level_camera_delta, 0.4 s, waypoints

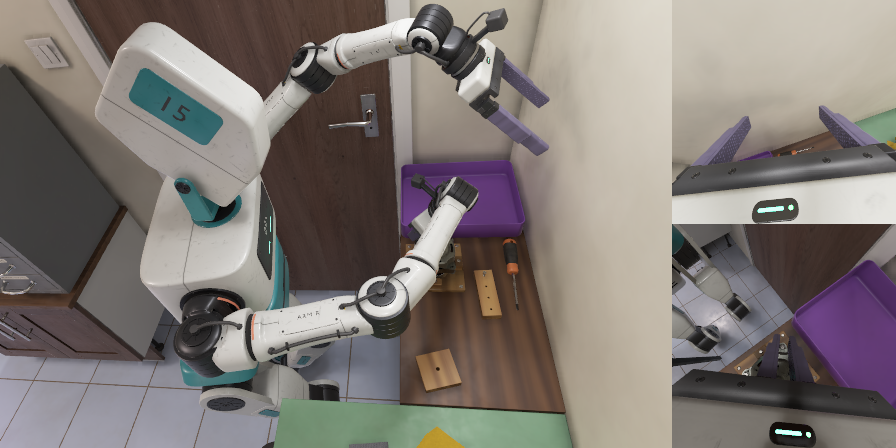R 80 874 698, -30 88 37, 78 0 63, 16. L 292 503 629, 73 65 -23, -31 0 -95, 128. Base. Camera 970, -11 75 65, 99 15 0

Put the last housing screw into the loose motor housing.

R542459504501521500508 L500500500 B500500500
